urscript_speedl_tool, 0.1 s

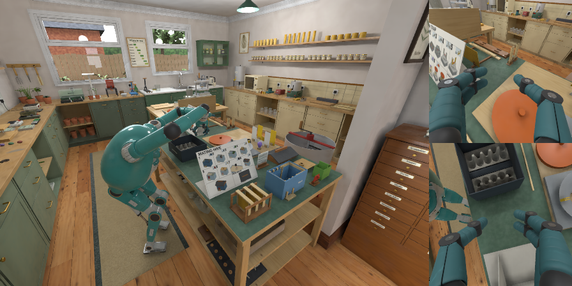R -108 505 1234, -17 90 41, 93 1 37, 45, tips 0 -31 146, 12 31 147, -12 31 147. L -41 514 1732, 30 35 89, 95 -1 -31, 45, tips 0 32 145, 12 -30 146, -12 -30 147. Base. Camera 792, 0 43 90, 100 1 0

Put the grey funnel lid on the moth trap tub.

speedl(in_tool([0.000, 0.000, 0.000, 0.00, 0.00, 0.00]), a=5) # right
rq_move(164) # right
set_thumb([0.000, 0.000, 0.000]) # right
set_index([0.000, 0.000, 0.000]) # right
set_middle([0.000, 0.000, 0.000]) # right
speedl(in_tool([0.000, 0.000, 0.000, 0.00, 0.00, 0.00]), a=5) # left
rq_move(163) # left
set_thumb([0.000, 0.000, 0.000]) # left
set_index([0.000, 0.000, 0.000]) # left
set_middle([0.000, 0.000, 0.000]) # left
set_base([0.053, -0.073, 0.56])
